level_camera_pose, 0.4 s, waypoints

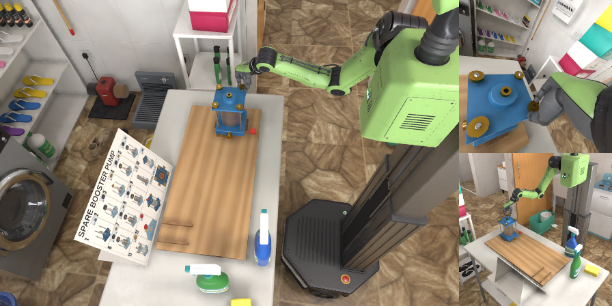R -6 954 939, -6 100 -4, -60 0 80, 11, tips 15 29 124, 15 66 125, 7 45 63, -10 43 56. Base. Camera 1169, -6 84 54, 100 7 0
R499738485494600496440500580011t500500500i500500500m500500500r500500500 B500500500

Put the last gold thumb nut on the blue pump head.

R499739485494600496439500580012t500498500i500502500
